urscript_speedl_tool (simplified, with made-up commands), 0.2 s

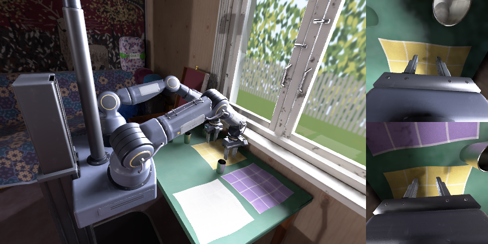R 310 633 858, 0 100 0, -89 -1 -45, 47. L 226 633 1022, 0 100 -1, 89 1 45, 47. Base. Camera 669, 3 45 89, 100 -6 0

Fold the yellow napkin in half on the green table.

right: speedl(in_tool([-0.005, 0.002, 0.013, 0.00, 0.00, 0.00]), a=5)
right: rq_move(146)
left: speedl(in_tool([0.001, 0.003, 0.014, 0.00, 0.00, 0.00]), a=5)
left: rq_move(146)
set_base([0.000, 0.000, 0.00])
